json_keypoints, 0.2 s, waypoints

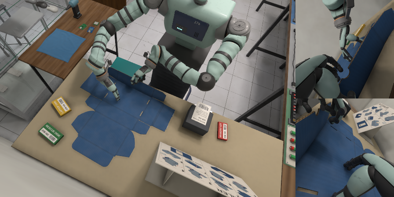R 546 -209 14, -4 2 -100, 37 93 1, 74, tips 12 -2 105, 18 84 106, 4 85 104. L 443 -116 51, 37 3 -93, -89 31 -35, 31, tips 12 -9 91, 13 -69 92, 5 -36 62. Base. Camera 929 127 905, -45 -15 -88, -47 88 9
{"right": {"points": [550.2, -211.4, 134.0, 528.4, -252.1, 13.7, 563.5, -165.0, 14.5], "thumb": [12.1, -2.1, 105.2], "index": [18.1, 84.1, 105.9], "middle": [4.4, 84.8, 104.4]}, "left": {"points": [398.7, -118.8, 162.7, 420.5, -107.8, 42.5, 466.0, -123.5, 60.2], "thumb": [12.4, -9.0, 91.3], "index": [13.1, -69.3, 91.8], "middle": [5.4, -36.4, 62.4]}, "base": [0.0, 0.0, 0.000]}

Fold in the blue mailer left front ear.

{"right": {"points": [551.9, -212.2, 124.1, 529.0, -255.9, 4.3, 564.1, -164.9, 4.1], "thumb": [13.2, -4.4, 105.1], "index": [18.0, 83.3, 105.9], "middle": [3.1, 86.3, 105.0]}, "left": {"points": [399.2, -120.2, 162.4, 420.8, -109.1, 42.0, 466.6, -125.0, 59.9], "thumb": [12.8, -7.4, 91.0], "index": [13.2, -69.0, 91.6], "middle": [5.4, -36.4, 62.7]}, "base": [0.0, 0.2, 0.001]}
